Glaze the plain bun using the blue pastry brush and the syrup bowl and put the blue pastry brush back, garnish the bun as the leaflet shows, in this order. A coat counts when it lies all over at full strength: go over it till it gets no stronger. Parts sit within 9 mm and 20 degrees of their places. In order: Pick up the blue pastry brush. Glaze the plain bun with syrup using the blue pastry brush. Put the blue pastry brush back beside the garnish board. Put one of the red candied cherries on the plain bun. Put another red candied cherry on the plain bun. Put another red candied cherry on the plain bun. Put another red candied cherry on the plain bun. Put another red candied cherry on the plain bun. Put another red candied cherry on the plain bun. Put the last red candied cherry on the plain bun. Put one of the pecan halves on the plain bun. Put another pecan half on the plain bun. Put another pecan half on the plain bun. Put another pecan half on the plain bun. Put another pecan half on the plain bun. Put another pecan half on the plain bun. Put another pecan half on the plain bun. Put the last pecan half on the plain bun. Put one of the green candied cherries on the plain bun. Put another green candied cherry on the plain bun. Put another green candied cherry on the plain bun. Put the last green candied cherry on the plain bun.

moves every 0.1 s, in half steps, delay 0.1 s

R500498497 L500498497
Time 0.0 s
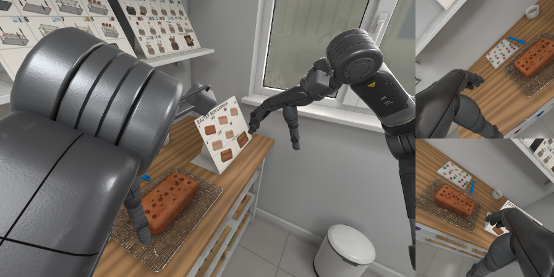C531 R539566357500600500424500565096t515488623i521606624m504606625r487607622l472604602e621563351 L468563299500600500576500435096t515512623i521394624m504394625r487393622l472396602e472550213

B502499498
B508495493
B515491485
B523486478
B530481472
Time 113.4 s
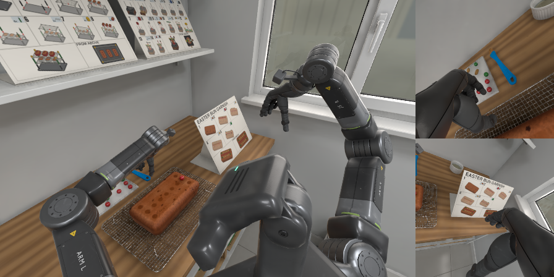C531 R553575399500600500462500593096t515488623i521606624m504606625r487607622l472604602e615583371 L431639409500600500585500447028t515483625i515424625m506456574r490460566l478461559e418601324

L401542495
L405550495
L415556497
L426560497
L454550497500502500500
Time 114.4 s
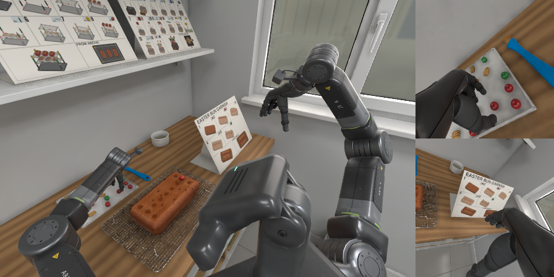C531 R553575399500600500462500593096t515488623i521606624m504606625r487607622l472604602e615583371 L399660408500600499585499447028t515483625i515424625m506456574r490460566l479461559e409614316

hold
hold
L502498499
hold
hold
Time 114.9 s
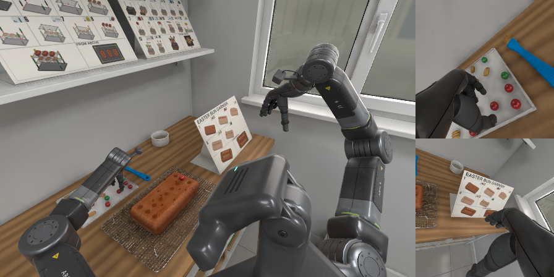C531 R553575399500600500462500593096t515488623i521606624m504606625r487607622l472604602e615583371 L399660408500600499585499447028t515483625i515424625m506456574r490460566l479461559e409614316

hold
L500516496503498501500t500493500i500505501e499502503
L500532496t500488500i500510501
L498532496t500487499i500512500
L499522498t500497499i500504499
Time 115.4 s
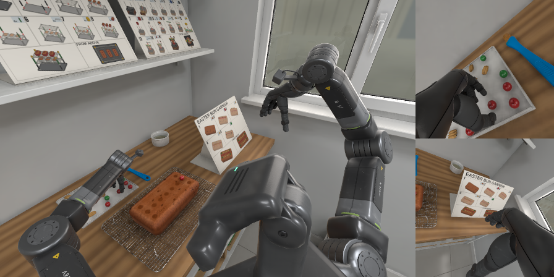C531 R553575399500600500462500593096t515488623i521606624m504606625r487607622l472604602e615583371 L399663408500600500585500448020t515477625i515428626m506456574r490460566l479461559e408615316

Lt501494498i501507498m500500499r500500499l500500499
L501502497t500498500i500504500m500501500r500499500l500500501
Lt500498501i500503501
Lt500502500i500499500m500500501l500500501
Lt501497499i501503499m500500499r500500499l500500499
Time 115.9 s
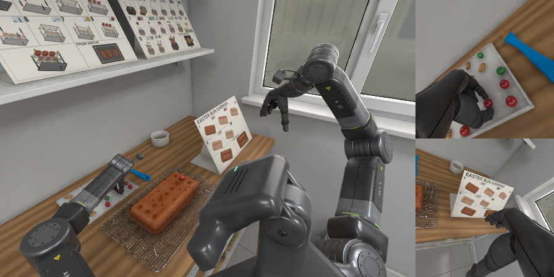C531 R553575399500600500462500593096t515488623i521606624m504606625r487607622l472604602e615583371 L399666408500600500585501447008t515470624i515437625m507457574r490459566l479461560e408616316

Lt500493497i501507497m500500497r500500497l500500497
Lt501492498i501508498l501500497
L501496497t500491498i501509498m500500497r500500497
L501486497m500500497r500500497l501499497
L502470499i501509497m500500497
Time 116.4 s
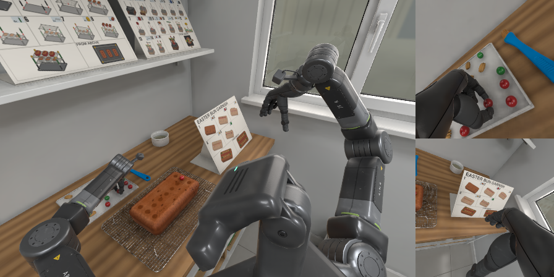C531 R553575399500600500462500593096t515488623i521606624m504606625r487607622l472604602e615583371 L399666408500600500585500447006t515468623i516438625m507457571r490459563l479461557e408617316

L510446498t501490498i501510497m500500497r500500497l500500498
L524428495m500500497r500500497l500500498
L554422493
L582432491m500500497r500499497l500499498e516462515
L597440490e520464519
